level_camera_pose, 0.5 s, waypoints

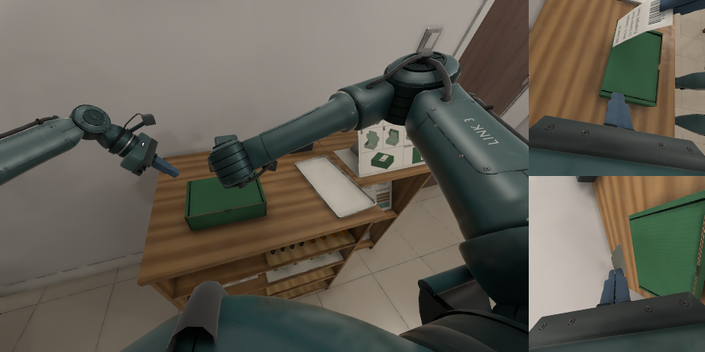R -97 308 403, -21 58 79, 15 82 -56, 0. L -262 354 408, 57 81 15, 25 0 -97, 0. Base. Head -15 42. Camera 498, 0 67 74, 100 0 0
R476577351479558579515582444000 L434588352557581515525500403000 B500500500 E500500

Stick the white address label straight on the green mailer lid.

R471581346479558579515582444000
